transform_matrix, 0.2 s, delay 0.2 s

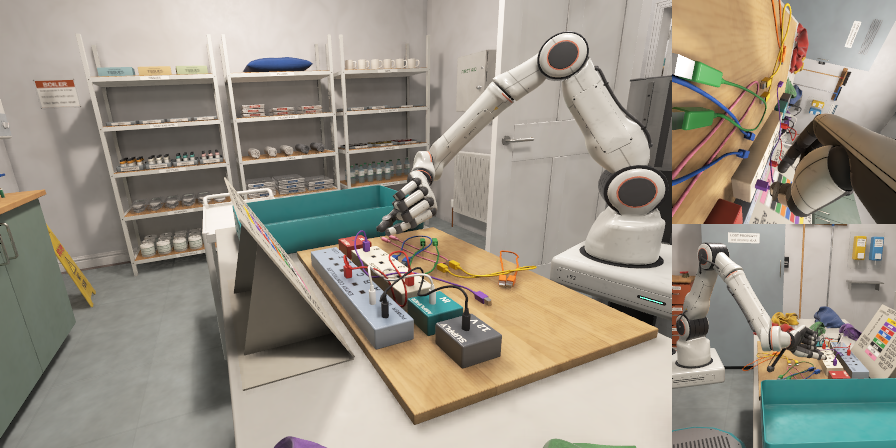R 539 -345 107, 89 -16 -42, 21 98 7, 6, tips 21 47 176, 22 86 178, 9 62 105, -14 57 93, -31 56 84. Base. Camera 1134 312 388, -53 -80 -29, -82 57 -6
matrix: -0.398 0.210 0.893 0.539 0.147 0.976 -0.163 -0.345 -0.906 0.066 -0.419 0.107; gripper: 0.006; thumb: 0.021 0.047 0.176; index: 0.022 0.086 0.178; middle: 0.009 0.062 0.105; ring: -0.014 0.057 0.093; little: -0.031 0.056 0.084
base: 0.000 0.000 0.000

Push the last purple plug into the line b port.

matrix: -0.465 0.091 0.881 0.540 -0.129 0.977 -0.169 -0.330 -0.876 -0.192 -0.442 0.107; middle: 0.009 0.062 0.106; ring: -0.014 0.057 0.094; little: -0.030 0.056 0.084
